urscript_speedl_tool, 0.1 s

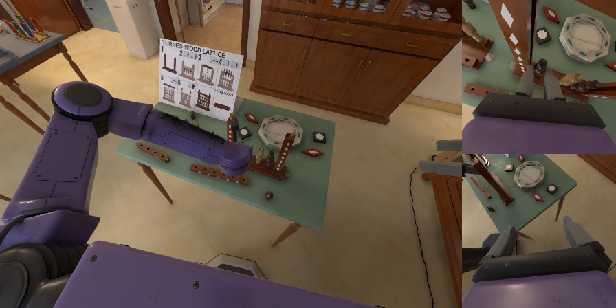R 532 410 274, -44 71 55, 79 0 62, 94. L 31 572 414, 11 72 68, 99 0 -16, 24. Base. Camera 696, 0 83 56, 100 0 0

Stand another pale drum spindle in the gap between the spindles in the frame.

speedl(in_tool([0.000, 0.000, 0.000, 0.00, 0.00, 0.00]), a=5) # right
rq_move(0) # right
speedl(in_tool([0.016, -0.229, -0.009, -0.03, 0.03, 0.00]), a=5) # left
rq_move(158) # left
set_base([0.000, 0.000, 0.00])
